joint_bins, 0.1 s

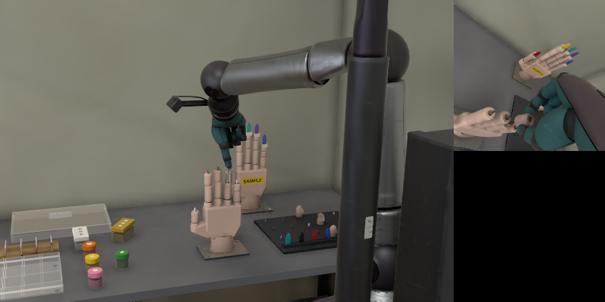R joints -21 6 4 95 -39 63 57, 504 96 225, -6 -18 -98, 92 -38 1, 4, tips 15 34 124, 15 61 125, 6 45 63, -10 42 56, -22 42 51. Torso joints 538. Camera -708 657 616, 88 -40 -27, -42 -91 1

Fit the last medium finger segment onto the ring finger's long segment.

128 129 128 131 127 125 131 0 128 128 128 128 128 128 128 128 128 128 128 128 128 128 128 128
